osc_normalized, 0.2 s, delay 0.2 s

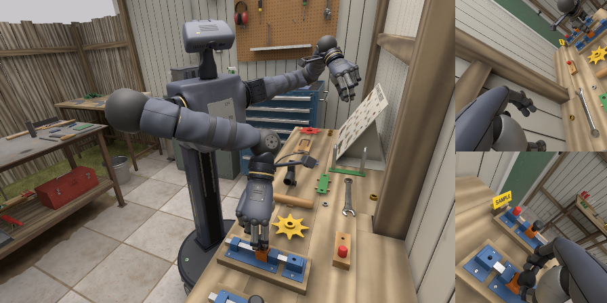R 562 -238 85, -1 0 -100, 53 -85 0, 22, tips 14 26 124, 24 63 125, 6 63 126, -10 43 56, -22 41 51. L 462 280 302, 38 6 -92, -66 71 -23, 47, tips 15 -16 124, 24 -78 126, 7 -78 125, -10 -40 66, -21 -39 59. Base. Camera 850 -530 508, -73 54 -42, 62 78 -8

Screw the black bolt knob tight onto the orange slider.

[-0.005, -0.003, 0.000, -0.015, -0.001, -0.651, 0.84, 0.000, 0.000, 0.000, 0.000, 0.000, 0.000, 0.000, 0.000, 0.000, 0.000, 0.000, 0.000, 0.000, 0.000, 0.000, 0.000, 0.000, 0.000, 0.000, 0.000, 0.000, 0.01, 0.000, 0.000, 0.000, 0.000, 0.000, 0.000, 0.000, 0.000, 0.000, 0.000, 0.000, 0.000, 0.000, 0.000, 0.000, 0.000, 0.000, 0.000]
